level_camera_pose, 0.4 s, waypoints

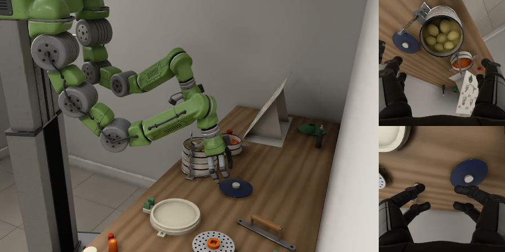R 139 612 1028, 35 93 -9, 24 0 97, 53, tips 19 -39 141, 18 30 131, -18 30 131, -18 -31 131. L 61 505 1255, 36 93 12, -33 0 95, 126, tips 18 84 141, 18 -83 141, -18 -84 141, -18 83 141. Base. Camera 724, 1 39 92, 100 -3 0
R535653507535593491524500597053t500500500i500500500m500500500r500500500 L515626564536593512467500595126t500500500i500500500m500500500r500500500 B500500500

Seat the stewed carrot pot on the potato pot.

R543661525537593496510500600041t500503496i500498500m500498500r500502499 L524618581535593513467500594126m500499500
